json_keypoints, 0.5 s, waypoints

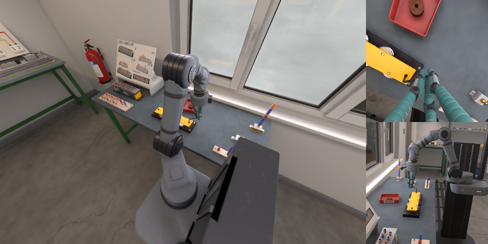R 180 -432 74, -4 -5 -100, -21 -98 6, 9. Base. Head -59 49. Camera -20 102 670, 34 -56 -75, -86 -51 0
{"arm": {"points": [185.2, -426.1, 193.8, 183.0, -418.2, 73.2, 176.9, -446.8, 75.0]}, "base": [0.0, 0.0, 0.000], "head": [-1.031, 0.854]}

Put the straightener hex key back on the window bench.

{"arm": {"points": [198.3, -386.9, 225.8, 196.1, -397.4, 105.9, 199.1, -416.9, 109.2]}, "base": [0.2, 0.0, 0.000]}
